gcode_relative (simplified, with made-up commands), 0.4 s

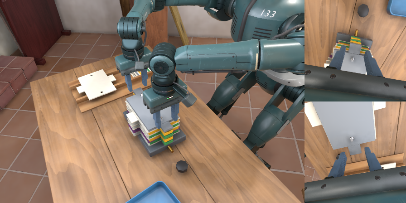R 555 -52 134, 1 -1 -100, 100 -1 1, 45. L 557 142 136, 0 0 -100, 100 -1 0, 45. Base. Camera 800 568 671, -32 -66 -68, -87 48 -7

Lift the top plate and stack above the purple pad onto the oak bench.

T1 G91 G1 X0.3 Y-1.1 Z-21.7
T2 G91 G1 X-0.5 Y-1.2 Z-23.1
